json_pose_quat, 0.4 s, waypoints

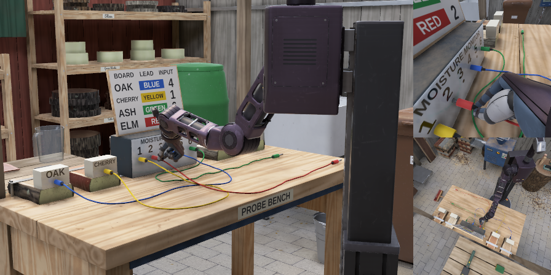R 506 -482 63, 63 -17 -76, -53 -81 -26, 0, tips 11 31 105, 14 44 106, 5 37 61, -9 34 54, -18 33 49. Base. Camera -20 1269 478, 21 -96 -19, -98 -21 0
{"arm": {"position": [0.506, -0.482, 0.063], "rotation": [0.026, -0.885, 0.311, -0.346], "gripper": 0.000, "thumb": [0.011, 0.031, 0.105], "index": [0.014, 0.044, 0.106], "middle": [0.005, 0.037, 0.061], "ring": [-0.009, 0.034, 0.054], "little": [-0.018, 0.033, 0.049]}, "base": [0.000, 0.000, 0.000]}

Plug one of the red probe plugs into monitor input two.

{"arm": {"position": [0.518, -0.490, 0.064], "rotation": [0.026, -0.885, 0.310, -0.347], "thumb": [0.016, 0.058, 0.092], "index": [0.020, 0.018, 0.091], "middle": [0.005, 0.037, 0.056], "ring": [-0.009, 0.034, 0.051], "little": [-0.017, 0.033, 0.047]}}
